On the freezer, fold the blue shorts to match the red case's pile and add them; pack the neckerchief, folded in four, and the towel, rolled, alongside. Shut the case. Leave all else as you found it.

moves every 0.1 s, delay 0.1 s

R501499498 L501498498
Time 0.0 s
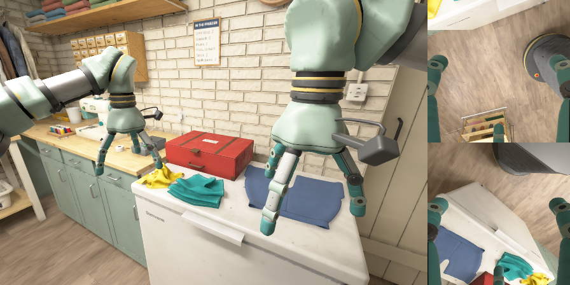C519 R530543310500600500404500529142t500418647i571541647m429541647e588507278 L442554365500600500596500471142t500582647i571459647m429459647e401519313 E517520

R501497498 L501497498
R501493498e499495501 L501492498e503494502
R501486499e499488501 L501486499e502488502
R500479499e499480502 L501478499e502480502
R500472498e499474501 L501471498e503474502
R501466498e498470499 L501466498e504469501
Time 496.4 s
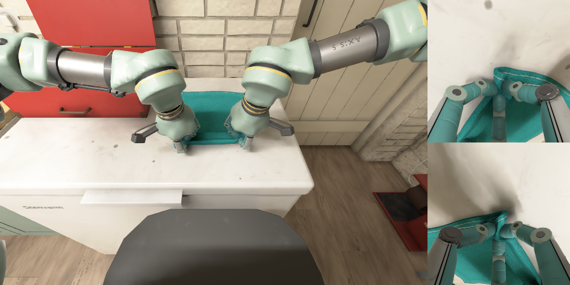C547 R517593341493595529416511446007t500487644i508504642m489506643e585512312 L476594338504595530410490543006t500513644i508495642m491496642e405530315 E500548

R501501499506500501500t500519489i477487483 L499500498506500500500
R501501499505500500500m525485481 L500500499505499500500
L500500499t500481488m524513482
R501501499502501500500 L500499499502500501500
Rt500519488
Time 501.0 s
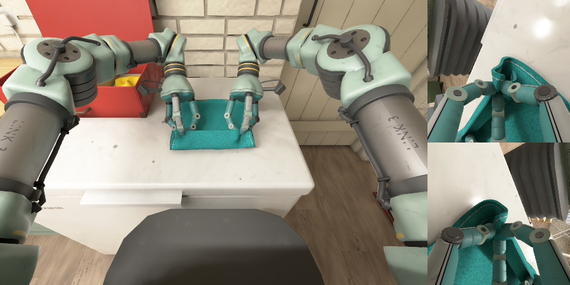C547 R517588342489564424418451471006t500488643i509504644m490507643e554534325 L476588341514564424416548526005t500511643i508494644m492494643e433538324 E500548

hold
hold
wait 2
R501499496
R501499494 L500499496
hold
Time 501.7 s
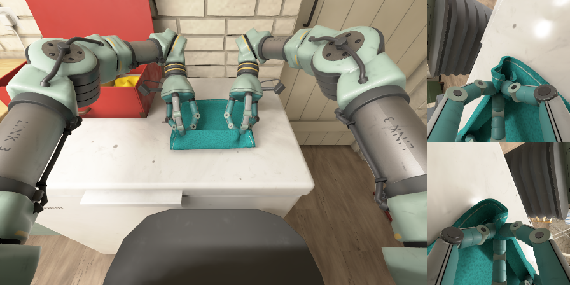C547 R517588342489563423418451471006t500488643i509504644m490507643e554534325 L476588341514564424416548526005t500511643i508494644m492494643e434538324 E500548

hold
hold
hold
R500500498 L500500499
R500501500 L500501501
R501503503 L500503504
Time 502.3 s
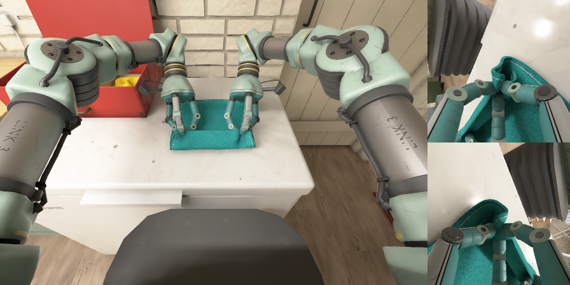C547 R517588342489563424418451471006t500488643i509504644m490507643e555534325 L476588341514564424416548526005t500511643i508494644m492494643e434538324 E500548

R501504505 L500504506
R501505506501500500500 L500505507501500501500
R500505506 L500504507
R500504504502500500500 L500504505
R500504502 L500503503501500500500
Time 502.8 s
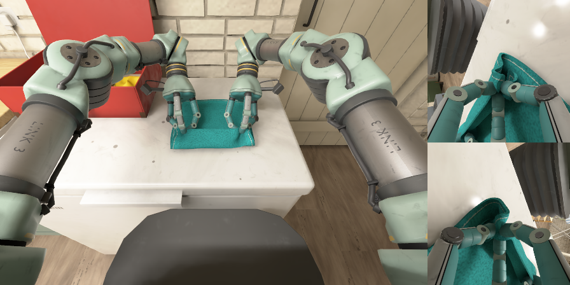C547 R517590345489564424418451471006t500488643i509504644m490507643e550537325 L476590344513564424416548526005t500511643i508494644m492494643e439539325 E500548

R500502500 L500502501
L499500498501500500500
L499500497
hold
hold
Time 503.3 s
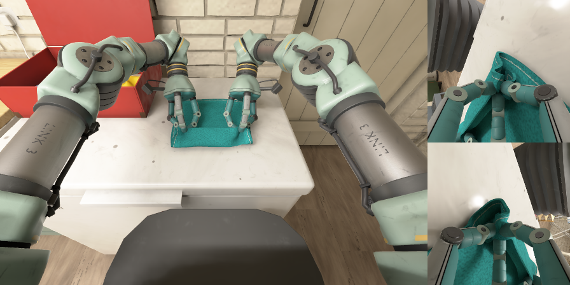C547 R517591347489565425418451470006t500488643i509504644m490507643e547539325 L476591346513565425416547526005t500511643i508494644m492494643e443540325 E500548

R501500495
hold
hold
L500499495
hold
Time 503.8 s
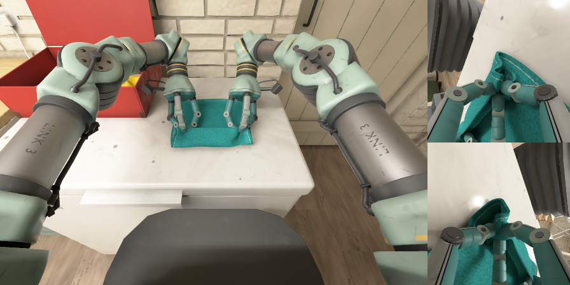C547 R517591347489565425418451470006t500488643i509504644m490507643e547539325 L476591347513565425416547526005t500511643i508494644m492494643e443540325 E500548

L499499495
hold
hold
hold
R501498496 Lt500482489
Rt500512493i483491487m517489488 L500498496t500488494i483511487m516510489
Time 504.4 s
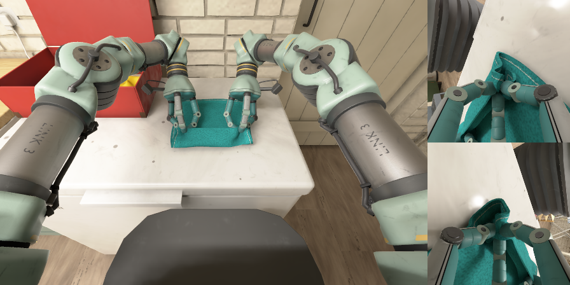C547 R517591347489565425418451470006t500488643i509504644m490507643e547538325 L476591346513565425416547526005t500511643i508494644m492494643e442540325 E500548

R501497496t500499500i498500498m502497498 L500497496t500501500i499502498m501502499
R500496495t500490503i510506503m491504503 L500496496t500510503i510496502m490495503
R500496495t500489503i512507503m489505503 L500496496t500512503i512495503m488494504
R500496495t500489503i512508503m489505503 L500496496t500511503i513494503m487493504
R501497497502500500500t500495501i506504501m495503501 L500496497502500500500t500505502i506497502m494497502
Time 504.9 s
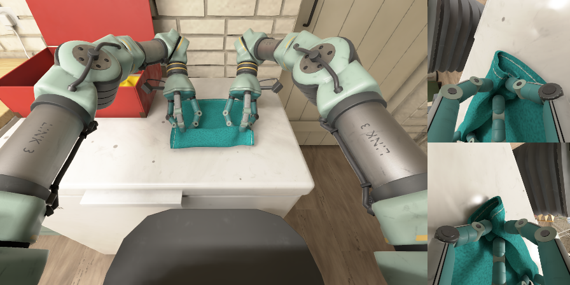C547 R517590347489565425418451470025t500479646i517510646m483510646e547538325 L476590346513565425416547526024t500521646i517490646m483490646e442539325 E500548

R501497499504500500500t500499500i501501500e507501499 L499497499504500500500t500501500
R501498501507500500500m501500500 L499498501507500500500t500499500i499500500m501501500
R501498503510501500500t500501500 L500498503510499500500
R500498505512501500500t500503499i497498499m503498499 L500497505513499500500
R500496507514502501500t500504499i495497498m505497498 L500497507514499500500t500501500i501500500m499499500
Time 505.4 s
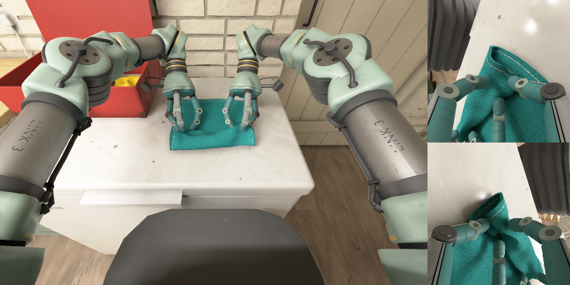C547 R517590348489571430418454467031t500477647i521512646m480512646e551537325 L476590348513571431416545530031t500523647i520488647m480489647e439538325 E500548

R499496508515501501500t500503499i497498499m503498499 L500496508514499500500i501500500
R500495508515501500500t500498500i501501500m498501500 L500496509514499500500t500502500i502499500m498499500
R500495506515501500500t500495501i505503501m495503501 L500495507514499501500
R500494504514502500500t500494501i506503501m494503501 L500494504515499501500t500503500i503498500m497498500
R500491501514502501500t500495501i505503501m495503501 L500491501515499501500
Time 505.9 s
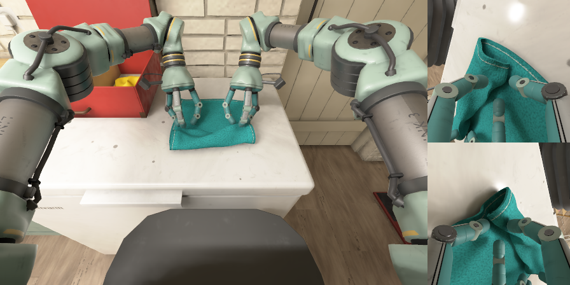C547 R517589353488583446417461459031t500476646i520512646m480512646e559531324 L476589352513583446415538537034t500525647i522487647m478488647e432534324 E500548

R500488499514501501500t500496500i504502500m495502500 L501487499515499500500t500503500i503498500m497498500
R500484497515501501500t500497500i503502500m496502500 L501484498515499500500t500503500
R500483497515501500500t500496500i503502500m496502500 L501483497514499500500t500503500i503498500m497498500
R500483497515501500500i503502500 L500483497514499500500t500503500
R500484497514501500500t500496500i503502500m497502500 L499485496514499500500t500503500i503498500m497498500
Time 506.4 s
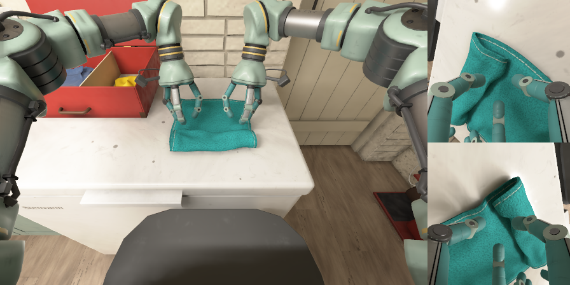C547 R517584354486592464417470453044t500470647i525515646m474515646e570525321 L476584353513593465414529543044t500530647i526485647m474485647e422529321 E500548

R500486496514501499500 L500487495514499501500t500503500
R500488494514501499500t500497500i503502500m497502500 L500488494514499501500t500503500i503499500m497499500
R500489491514501499500 L500489492514499501500
R500489489514501499500t500497500i503501500m498501500 L500489489514499501500t500503500i503499500m497498500
R499490487514501498500t500498500i502501500 L500489487514499501500
